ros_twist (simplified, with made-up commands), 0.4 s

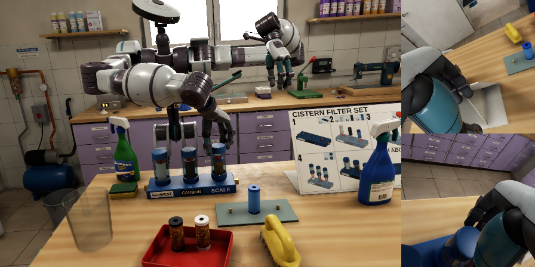R 666 218 165, 1 -3 -100, -73 68 -2, 63, tips 21 16 153, 30 99 154, 6 100 154. L 506 475 352, 1 -1 -100, -96 -26 -1, 46, tips 21 -25 153, 30 -91 155, 5 -92 154. Base. Camera 1613 166 522, -95 0 -31, 2 100 -7

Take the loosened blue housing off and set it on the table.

right_twist: {linear: {x: -0.004, y: 0.000, z: -0.001}, angular: {x: 0.00, y: 0.00, z: -1.62}}
right_gripper: {position: 0.063}
right_thumb: {thumb_x: 0.000, thumb_y: 0.000, thumb_z: 0.000}
right_index: {index_x: 0.000, index_y: 0.000, index_z: 0.000}
right_middle: {middle_x: 0.000, middle_y: 0.000, middle_z: 0.000}
left_twist: {linear: {x: 0.000, y: 0.000, z: 0.000}, angular: {x: 0.00, y: 0.00, z: 0.00}}
left_gripper: {position: 0.046}
left_thumb: {thumb_x: 0.000, thumb_y: 0.000, thumb_z: 0.000}
left_index: {index_x: 0.000, index_y: 0.000, index_z: 0.000}
left_middle: {middle_x: 0.000, middle_y: 0.000, middle_z: 0.000}
cmd_vel: {linear: {x: 0.000, y: 0.000}, angular: {z: 0.000}}
